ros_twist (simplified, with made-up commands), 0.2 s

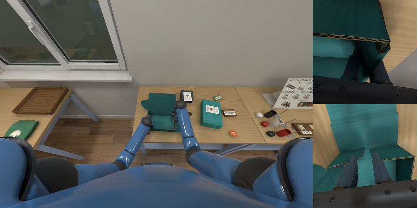R 505 -163 80, 3 0 -100, -100 4 -3, 32. L 517 79 42, 50 5 -86, 7 99 10, 23. Base. Head 0 55. Camera 97 2 890, 58 0 -82, 0 -100 0

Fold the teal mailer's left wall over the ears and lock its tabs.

right_twist: {linear: {x: 0.000, y: 0.000, z: 0.000}, angular: {x: 0.00, y: 0.00, z: 0.00}}
right_gripper: {position: 0.034}
left_twist: {linear: {x: 0.000, y: 0.018, z: -0.002}, angular: {x: 0.11, y: -0.05, z: -0.01}}
left_gripper: {position: 0.020}
cmd_vel: {linear: {x: 0.000, y: 0.000}, angular: {z: 0.00}}
head: {pan: 0.00, tilt: 0.00}
